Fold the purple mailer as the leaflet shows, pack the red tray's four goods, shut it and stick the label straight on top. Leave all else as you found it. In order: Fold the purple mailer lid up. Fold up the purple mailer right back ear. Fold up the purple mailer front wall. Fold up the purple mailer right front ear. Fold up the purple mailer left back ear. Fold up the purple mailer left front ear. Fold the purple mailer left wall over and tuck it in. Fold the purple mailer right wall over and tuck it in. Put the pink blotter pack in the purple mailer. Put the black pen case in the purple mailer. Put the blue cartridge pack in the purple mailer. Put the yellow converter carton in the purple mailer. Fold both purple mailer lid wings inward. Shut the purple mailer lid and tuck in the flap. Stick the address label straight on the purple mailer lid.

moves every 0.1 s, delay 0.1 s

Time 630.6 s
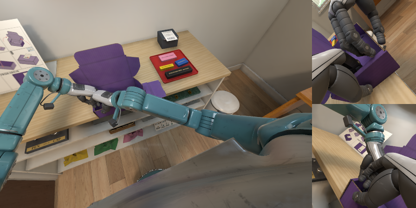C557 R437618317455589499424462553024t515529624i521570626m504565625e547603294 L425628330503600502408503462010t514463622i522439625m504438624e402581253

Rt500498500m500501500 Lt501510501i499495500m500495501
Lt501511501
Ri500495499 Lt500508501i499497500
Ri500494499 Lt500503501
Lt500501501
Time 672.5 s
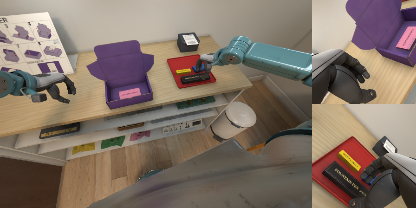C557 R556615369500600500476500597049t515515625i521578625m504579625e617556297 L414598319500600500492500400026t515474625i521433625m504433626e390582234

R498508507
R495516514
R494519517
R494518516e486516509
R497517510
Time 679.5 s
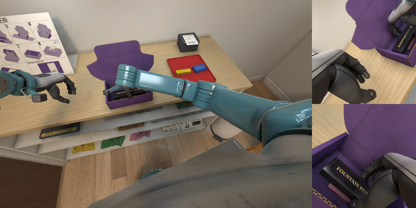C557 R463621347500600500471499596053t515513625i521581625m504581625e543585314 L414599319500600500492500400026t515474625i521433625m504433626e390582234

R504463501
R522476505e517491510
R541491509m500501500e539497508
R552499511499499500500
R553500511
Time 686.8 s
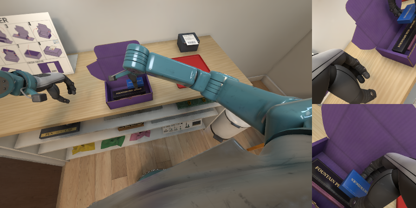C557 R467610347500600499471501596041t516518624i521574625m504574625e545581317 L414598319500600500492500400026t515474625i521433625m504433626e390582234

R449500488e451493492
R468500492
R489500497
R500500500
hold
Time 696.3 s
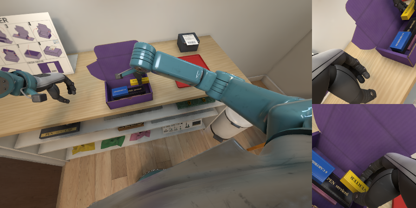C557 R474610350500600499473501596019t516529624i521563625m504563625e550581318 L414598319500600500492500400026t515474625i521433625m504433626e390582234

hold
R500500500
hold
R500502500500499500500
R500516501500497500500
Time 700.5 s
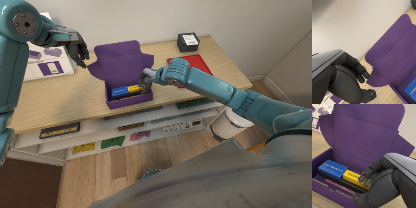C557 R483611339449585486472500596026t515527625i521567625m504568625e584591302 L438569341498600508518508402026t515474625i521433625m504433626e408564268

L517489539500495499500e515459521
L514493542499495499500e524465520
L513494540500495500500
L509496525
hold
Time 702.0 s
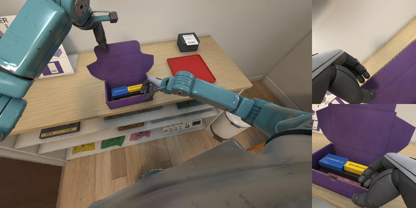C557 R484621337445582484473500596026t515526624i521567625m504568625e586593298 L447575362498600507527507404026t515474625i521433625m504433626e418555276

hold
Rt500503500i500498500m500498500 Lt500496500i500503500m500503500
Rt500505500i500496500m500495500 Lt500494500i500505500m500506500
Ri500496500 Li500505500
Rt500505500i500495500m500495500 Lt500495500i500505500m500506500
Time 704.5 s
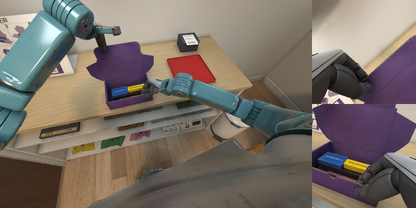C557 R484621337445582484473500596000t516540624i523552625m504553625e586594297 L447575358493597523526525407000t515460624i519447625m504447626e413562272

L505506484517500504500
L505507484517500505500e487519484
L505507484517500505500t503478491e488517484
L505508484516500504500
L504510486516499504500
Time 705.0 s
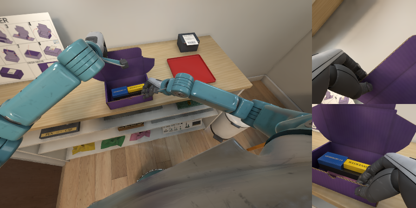C557 R484621337445582484473500596000t516540624i523552625m504553625e587594297 L450577350485584553523555419000t514459624i519447625m504447626e406572263

L503511489517499505500
L502513491517500505500
Rt503522491i497486494m500492496 L502515491516500505500t503479491i501516492m501511494
L502517492516500505500e499517485
L502518493516500505500e500516486
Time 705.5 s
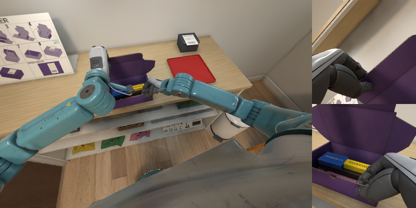C557 R484621337445582484473500596000t516541624i522553625m504553625e586594298 L451579345478561576517579441000t517458624i526447625m505446626e405582255

L502519494516500505500t500480491i493515493e502516487
L502521495516500505500e504516487
L501524497516500505500e506515489
L498526499516499505500t503481492m499511495e508513492
L497528501516499505500
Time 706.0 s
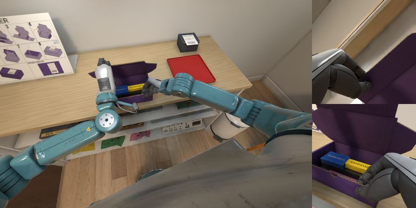C557 R484621338445582485473500596000t516541624i521553625m504553625e586594298 L453585342475532591509595470000t514455622i518444626m505444627e406589249

L496527504513499505500
L496515506503499502500
L496500506492499498500t503479491
L496491506486499497500
Rt502516493i499488495m501494497 L495489506485499496500t502483493i502513496m500508497
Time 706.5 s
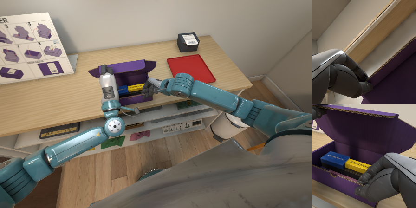C557 R484621337445582484473500596000t516541624i521553625m504553625e586594298 L453587343474529592508596472000t514459624i518446625m504445626e408590248

Rt501506498i499496498m500498499 L495490508486499496500t501494498i501504499m500502499
Rt500499500i500501500m500501500 L495490509487499497500t500501500i499499500m500499500
Rt500499500i500502500 L495490510487500497500i499499500m500499500e495487510
Rt500498500i500502500m500502500 L495490510488500497500t500502500i499498500m500498500
Rt500498500i500502500m500502500 L496493507t500502500i499498500m500498500
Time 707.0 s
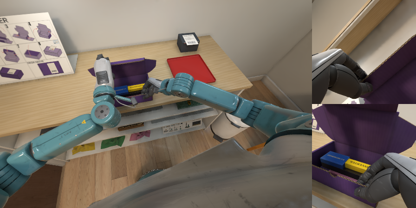C557 R484621337445582484473500596002t516538624i522555625m504555625e586593297 L451582346477551583514586451002t515460624i518444626m504443627e405585252

Rt500495500i500505500m500506500 L499497503497500500500t500506500i499494499m500493499
Rt499489500i500511500m500511500 Lt500511500i501489499m500490499
Rm500511500 L500500500t500511500i501488500
Li503492500
Lt501504500i503498500
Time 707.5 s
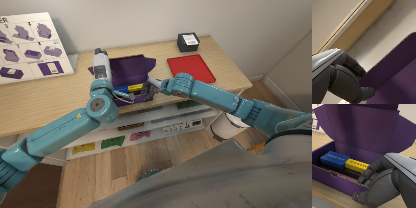C557 R484621337445582484473500596024t515528624i522566625m504567625e587593297 L451581347477553582514585449025t514472624i519431625m504433626e405584252

R500499500 L500500500i502501500
R500487500 L502490493496499499500i501502500
R500469501 L504476484491499497500t500501500i500501500
R508464509500501502500t500499500i500501500 L497476482488502493500
R520470521500503505500 L484489486489506488500t500501500e476488489
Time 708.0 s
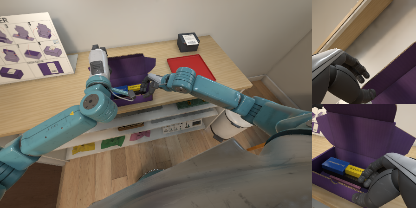C557 R486611339444581485473500596026t515527624i522567625m504568625e587591301 L451574341480562576518578440026t515473624i521432625m504432626e404582253

R528475528501505507500t500498500i500502500m500501500 L475497491490507486500e469487480
R530476530501505507500t500499500i500501500 L473498492491507485500t500501500i500499500m500499499e469487476
R530477530501505507500t500498500i500502500m500502500 L474498492491507484500
R529477531501505507500t500499500i499501500m501501500 L474500492491507484500t500501500
R523478533501505508500t500498500 L474501494491507485500
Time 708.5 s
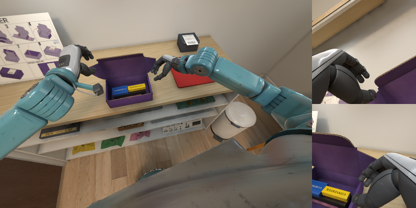C557 R500598355433574491482496598030t515525624i521569625m504569625e600580301 L439574336509576564529560425028t515474624i521432625m504432625e388575241

R515478534501505508500i500501500m500501500 L474502496491507484500t500501500i500499500
R505478537501504507500 L474505503491505483500
R497479540502503507500 L475510510492503483500t500501500m500499500
R494486529502502506500 L476513514492502483500
R497494512 L475513515492501482500
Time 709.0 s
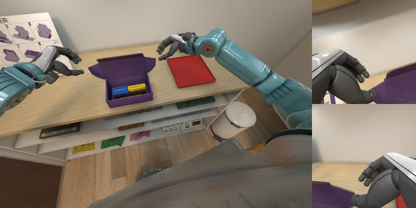C557 R502587373424564497489492599032t515524624i521570625m504570625e596578306 L427578338538577551537538415030t515475624i521431625m504431625e381569232

L475512515492501482500
R500500500 L476513515492501483500
L482516519493501482500e501494510
L491519525494501482500
L497515520496501487500
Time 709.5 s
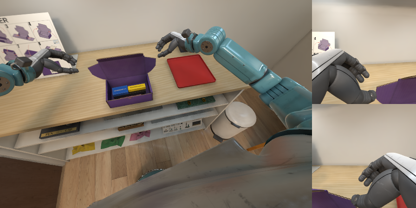C557 R502587374423564497490491599032t515524624i521570625m504570625e596578306 L417585347563566540544513411030t515476624i521431625m504431625e381566236

L500507509
hold
hold
hold
L500500500
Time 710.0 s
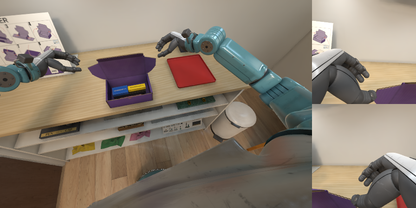C557 R502587374423564498490491599032t515524624i521570625m504570625e596578306 L417587350566564539544509411030t515476624i521431625m504431625e382567238

R498502499 L502501501
R493506496502501500500 L509506503501501501500
R488510494503502500500 L516511506502502501500
R486512492504502500500 L519512507503502501500
R485512492504502500500 L519512507503502502500
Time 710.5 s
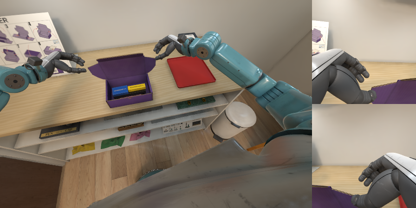C557 R498590372423564502492488599032t515524624i521570625m504570625e593583304 L423590352566564539542512410030t515476624i521431625m504431625e385570240

R485513492504502501500 L519513506504502502500
R487511493503501501500 L516511506
R493506496 L509506503
L503501501501500500500
Re502498501 L500500500
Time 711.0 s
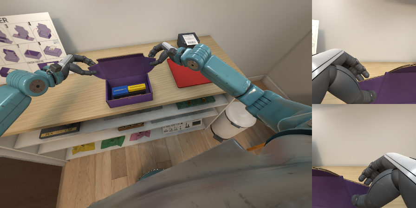C557 R493594369423563506493483598032t515524624i521570625m504570625e589588302 L429594354566563541540517410030t515476624i521431625m504431625e388574242

Rt500504500i500496500m500496500 Lt500497500i500504500m500503500
Rt500505500i500495500m500495500 Lt500496500i500505500m500504500
Rt500505500i500495500m500495500 Lm500504500
Rt500504500i500495500m500494500 Lt500497500i500505500m500504500
Rt500504500i500495500m500495500 Lt500497500i500505500m500504500
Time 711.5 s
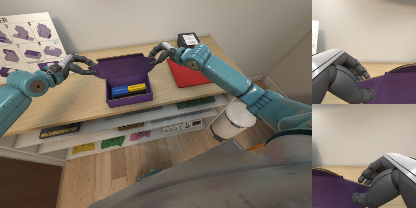C557 R493594369423563505493483598021t515529624i521565626m504565626e590588302 L429594354566563541540517410021t515472624i521436625m504435625e388574242

Rt500504500i500495500m500494500 Lt500497500i500505500m500504500
Rt500504500i500494500m500494500 Lt500497500i500505500m500504500
Rt500504500i500494500m500494500 Lt500497500i500505500m500504500
Rt500504500i500494500m500494500 Lt500497500i500505500m500504500
Rt500504500i500494500m500494500 Lt500497500i500505500m500504500
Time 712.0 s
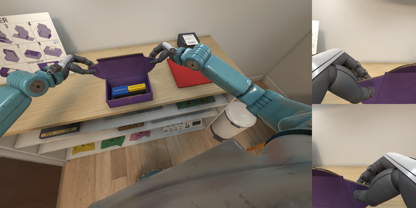C557 R493594369423563505493483598007t515534624i521556626m504556626e590588302 L429594354566563541540517410010t515467624i521444626m504441625e388574242

Rt500505500i500494500m500495500 Lt500496500i500506500m500505500
Rt500505500m500499499 Lm500505500
Rt500502500m500498499 Lt500496500m500505500
Rt501508497i499494497m501495497 Lt500496500m500504500
Rt502515494i499490495m501492497 Lt500499500i500503499m501500500
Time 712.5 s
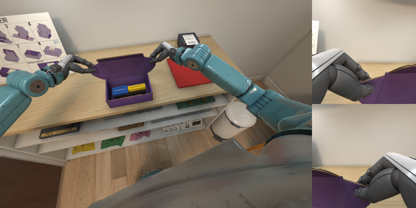C557 R493594369423563505493483598000t515537625i521551626m504553626e590587302 L429594354566563541540517410001t515464624i521449626m504447626e388574242

Rt502518492i498489494m501492496 Lt501492497i500507497m501502498
Lt501486494i499512495m501504497
Rt502518493m500492496 Lt502483493i499513495m500506497
Ri500489496 Li498512495
hold
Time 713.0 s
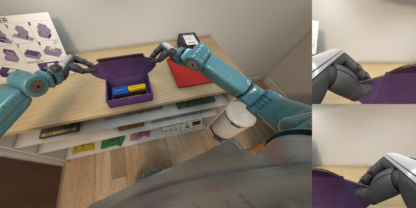C557 R493594369423563505493483598000t515538624i520550625m504552625e590588302 L429594354566563541540517410000t516462624i523451625m504448625e388574242

hold
hold
R500501497501508501500 L501502497501493500500
R500502494503515503500 L503502494503486499500
R499502492503518504500 L504502492504482498500
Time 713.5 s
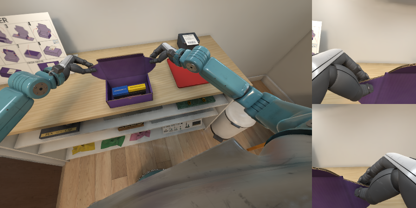C557 R493595368423562515504481598000t515538624i521550625m503552625e587593298 L429595353562562548548519414000t515462623i520450625m504448625e390579240

R499502493503518504500 L504502493505482497500
R498502492503519504500 L505503493505482497500
R498502491504519504500 L506503493505482498500e532533490
R496503490504518505500e467522471 L508503493506481498500e536532491
R495503490505518505500 L509503493507482498500
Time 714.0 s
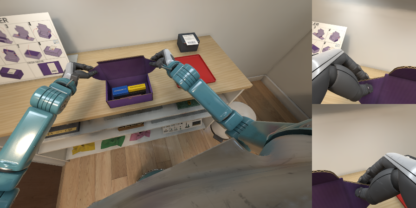C557 R493595366428554544537477590000t514539624i521550625m503553626e572607283 L430595350544554572574524437000t514462623i520450625m504446625e405597234

R494504488505518505500 L511504492507482497500
R492504488504517505500e467512474 L512504492506483497500
R491504488502516506500e473506484 L513504493505483495500e540517497
R489503489500516508500e474503491 L514504495504484492500e532510502
R488503489499515510500e474502495 L516504496503485490500t503486495i500514494e527506506
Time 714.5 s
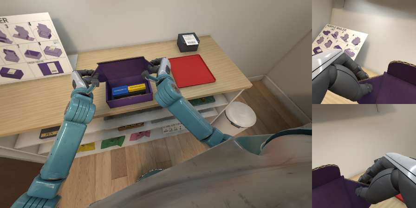C557 R492597361441545567565478572000t515540624i522552626m503552625e557612272 L434596347522544587591522466000t515461623i520449626m504447625e424607232

R487503490498515511500e474500498 L517503497502485489500e525503509
R484502492497514512500t502516494i498486494m501493497e472498503 L519503500502486488500e524500513
R483502493497512512500e474496506 L520502501503488489500e521498514
R488507490499507508500e491498504 L516507496503493493500e507499505
R495512485501502505500e510501502 L511512489503498496500m500501499e493501494
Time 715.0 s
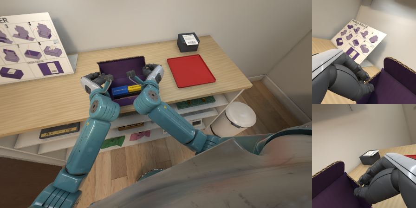C557 R487598357451537579584494554000t517538624i521553626m504551625e547612272 L439598345507536593599506490000t517462624i521447626m504449624e434608236

R499517483501499503500e519502501 L508517485502501497500e491504486
R501519484499498503500e518503496 L506519486500502497500
R503521486498498503500 L505521487499502496500
R503522488497498503500 L503522488499502496500
R504523490 L501523490
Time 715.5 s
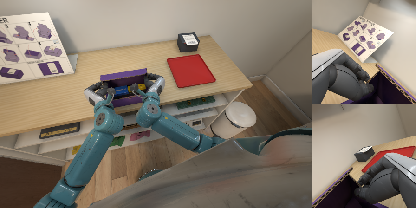C557 R490606349449533579584499554000t516538624i521552626m504551625e555613269 L441606337509533594599501490000t516462624i521448626m504449624e431610228

R504522493 L500523493
R502515496 L500516496
hold
R500503500t501519493i499489495m500495498 Lt501482493m500501500
hold
Rt500514495i499491497m500497498
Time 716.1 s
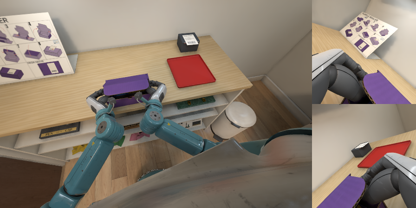C557 R491611347448534579584499555000t515537625i520551626m503550625e558613267 L441611335510533594599500489000t516463624i521450625m504449624e431611224

Rt500505498i500497499m501499499
Rt500499500i500501500m500501500
Rt500499500m500501500
Rt500499500i500502500m500502500
Rt500498500i500502500m500503500
Rt500495500i500510501m500508500
Rt500490500i500514500m500512500
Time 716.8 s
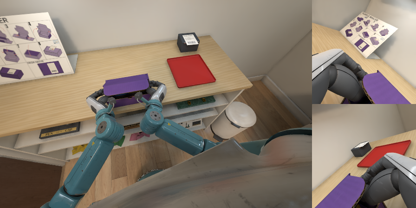C557 R491612347448534578583500555005t516534625i521554626m504553625e558613267 L441611335510533594599500489000t516463624i521450625m504449624e431611224

Ri500513500m500512500 Lm500500501
Rt499496499i500507499m500509500
hold
Rt500501500
R500500499
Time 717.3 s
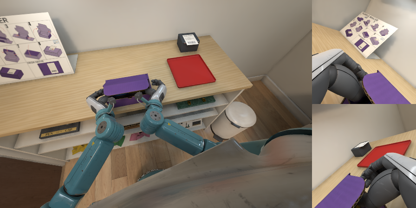C557 R491612347448534578583500555026t515526624i521567625m504567625e558613267 L441611335510533594599500489000t516463624i521450625m504449625e431611224

R503498490
R506497480
R507496475e510500486
R508495477500499500500t500498500i500503500m500502500e513500489
R516492488498493499500t500497500m500503500e529497497
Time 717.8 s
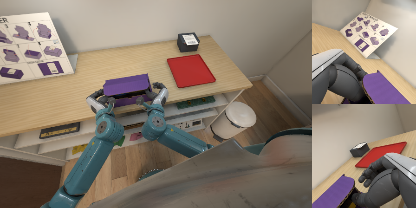C557 R493610339448534578583500556026t515526625i521567625m504567625e562614261 L441611335510533594599500489000t516463624i521450625m504449625e431611224

R526489500496486497500t500498500
R530487506495482496500t500496500i500503500m501504500
R527487508494481496500t500498500m501502500
R512489514490478495500t500494500i500505500m500505500e547474537
R497491520485474493500t500499500i500501500m500501500e535469554
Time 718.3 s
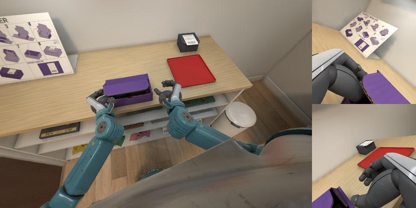C557 R505605339431544557564501576035t515522625i521572625m504572625e588605271 L441611335510533594599500489000t516463624i521450625m504449625e431611224

R490493523482472491500t500494500i500505500m500506500e525464560
R488494523481471491500t500499500i500501500m500501500
R488494524480470491500t500495500i500505500m500505500
R488494526479469491500t500499500i500502500m500502500
R487494527478469491500t500495500i500505500m500505500
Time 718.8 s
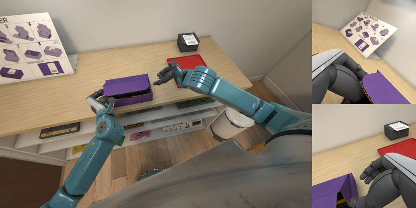C557 R499602349425566500520523595045t515517625i521577625m504577625e595585301 L441611335510533594599500489000t516463624i521450625m504449625e431611224

R485494527478469491500t500498500i500502500m500503500
R484494524480470492500t500495500i500505500m500504500
R484494521482472493500t500492500i500507500m500507500
R483497518484476494500t500497500i500502500m500501500
R473504514490484495500t500494500i500505500m500505500
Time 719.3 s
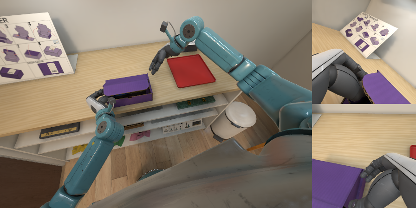C557 R493599359452564441477556580059t515510625i521584625m504584625e571572321 L441611335510533594599500489000t516463624i521450625m504449625e431611224

R463511511495492497500
R457516509
R455518508
R454518508501500500500
R457516507
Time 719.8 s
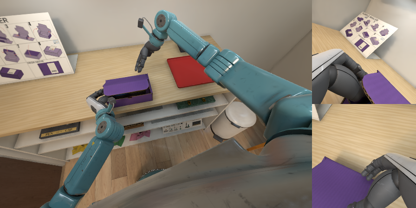C557 R472605364462561431470563572066t515506625i521587625m504588625e544567325 L441611335510533594599500489000t516463624i521450625m504449625e431611224

R473513502
R488511497
R496510495
R496509495 Lt500482493m500500499
R495508495
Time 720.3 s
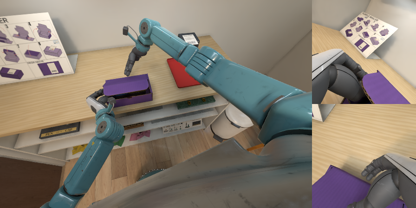C557 R462611363462561431470563572066t515506625i521587625m504588625e536567323 L440611335510533594599500489000t516463624i521450625m504449625e431611224

R495507495
hold
Lm501504498
R500502499
hold
hold
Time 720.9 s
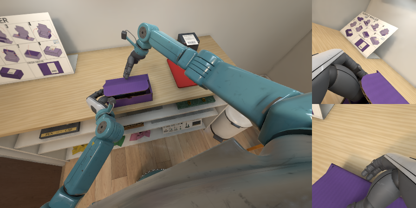C557 R461613361462561431470563572067t515506625i521587625m504588625e535568322 L441612335510533594599500489000t515463624i521450625m505450624e431611224

Rt500501499 Lt500487495i499509496m500501499
Lt500496499i500503499m500501500
Lt500501500i500499500m500499500
Lt500501500i500499500m500498500
Rt500502500 Lt500502500i500498500m500498500
Lt500502500i500498500m500497500
Rt500502501 Lt500506500i500491500m500492501
Lt500510500i500483499m500487501
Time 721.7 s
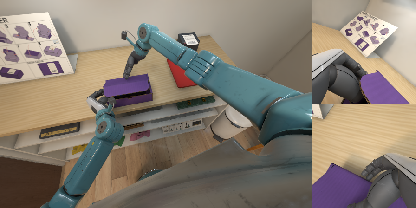C557 R461613361462561431470563572067t515505624i521587625m504588625e536568322 L441612335510534593599500489005t515467624i521446626m505447624e431611224

Lt500508500m500488501
Rt499503500 Lt500503500i500492500
hold
Li500501500m499498500
L500500498i500501500
